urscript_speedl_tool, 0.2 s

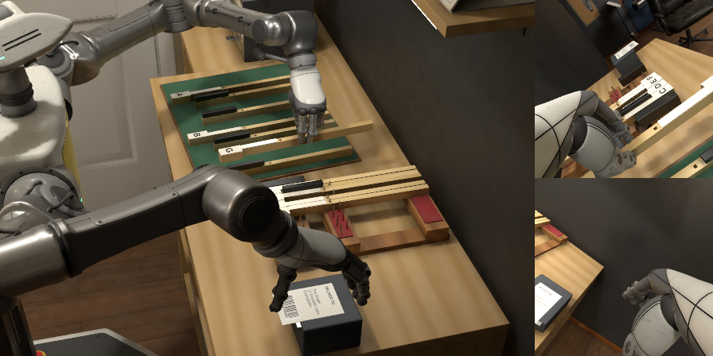R 62 865 807, 0 100 0, 97 0 23, 104, tips 9 -10 133, 25 112 135, 7 113 135, -11 113 131. L 69 1032 1440, 0 100 -1, -28 1 96, 7, tips 16 -38 134, 25 -62 135, 7 -61 136, -11 -47 60. Base. Camera 1152, -1 63 78, 100 1 0

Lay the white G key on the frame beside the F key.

speedl(in_tool([0.000, -0.002, -0.001, 0.00, 0.00, 0.00]), a=5) # right
rq_move(0) # right
set_thumb([0.000, 0.000, 0.000]) # right
set_index([0.000, 0.000, 0.000]) # right
set_middle([0.000, 0.000, 0.000]) # right
set_ring([0.000, 0.000, 0.000]) # right
speedl(in_tool([-0.061, -0.238, 0.001, 0.04, -0.01, 0.09]), a=5) # left
rq_move(255) # left
set_thumb([0.000, 0.000, 0.000]) # left
set_index([0.000, 0.000, 0.000]) # left
set_middle([0.000, 0.000, 0.000]) # left
set_ring([0.000, 0.000, 0.000]) # left
set_base([0.000, 0.000, 0.00])
